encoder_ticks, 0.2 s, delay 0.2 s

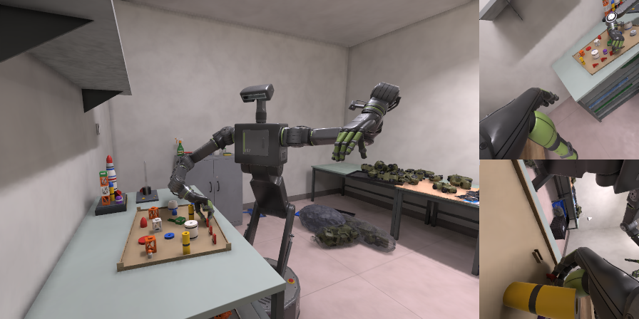R joints 49 38 -65 82 113 -66 -131, 457 -78 30, 34 51 -79, -78 62 7, 0, tips 15 41 123, 24 54 125, 6 53 125, -10 40 62, -21 39 56. L joints 104 80 -75 74 111 -90 -41, 442 501 365, 1 -1 -100, -76 65 -1, 96, tips 15 12 123, 21 -106 124, 4 -106 125, -13 -107 122, -28 -104 102. Torso joints 443. Base. Camera 1218 533 459, -86 -49 -15, -49 87 0
2602,2483,1305,2976,3338,1298,558,0,15,41,123,24,54,125,6,53,125,-10,40,62,-21,39,56,3230,2953,1192,2884,3309,1020,1586,96,15,12,123,21,-106,124,4,-106,125,-13,-107,122,-28,-104,102,443,0,0,2048

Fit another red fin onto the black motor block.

2632,2528,1307,3035,3354,1315,619,0,23,86,93,19,31,112,4,29,109,-10,41,58,-21,40,53,3231,2953,1192,2885,3309,1019,1586,96,15,12,123,21,-106,124,4,-106,125,-13,-107,122,-28,-104,102,442,0,0,2048
